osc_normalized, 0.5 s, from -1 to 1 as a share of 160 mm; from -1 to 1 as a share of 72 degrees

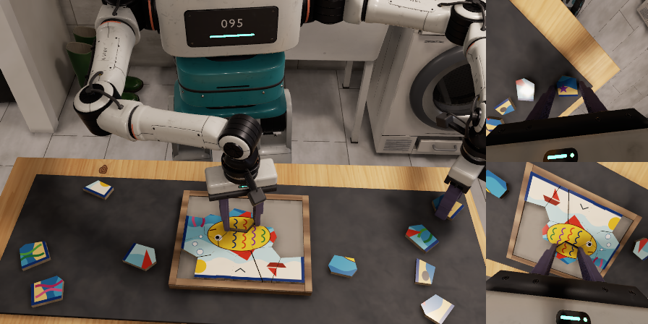R 505 -10 50, 0 0 -100, 10 -99 0, 53. L 485 450 32, 0 0 -100, -71 71 0, 62. Base. Camera 1073 -55 916, -64 6 -76, 9 100 0

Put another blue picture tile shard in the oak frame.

[0.019, -0.006, -0.006, -0.007, 0.001, 0.000, -0.06, 0.000, 0.000, -0.025, 0.000, 0.000, 0.000, 0.34, 0.000, 0.000, 0.000]
